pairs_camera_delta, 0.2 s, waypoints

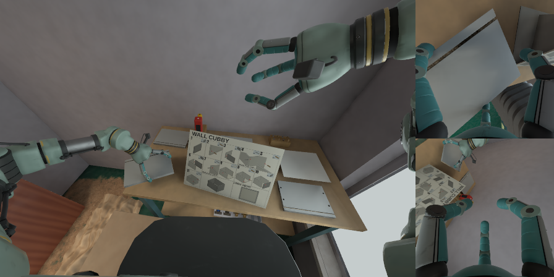R 94 -123 297, -68 1 73, -1 -100 0, 50, tips 0 -33 146, 29 17 147, -29 17 147. L -262 124 710, 36 53 76, 88 -47 -9, 142, tips 0 73 146, 80 -46 139, -80 -43 140. Base. Head 1 45. Camera 1501, 0 -71 -71

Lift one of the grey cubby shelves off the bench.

R: position x=+0 y=+0 z=+0 grip=-1 thumb thumb_x=+0 thumb_y=+0 thumb_z=+0 index index_x=+0 index_y=+0 index_z=+0 middle middle_x=+0 middle_y=+0 middle_z=+0 | L: position x=+6 y=-5 z=+1 rotation rx=-1.8 ry=-3.4 rz=-5.9 grip=-3 index index_x=-67 index_y=+11 index_z=+5 middle middle_x=+70 middle_y=+2 middle_z=+2 | base forward=+0 left=+0 turn_left=+0.0
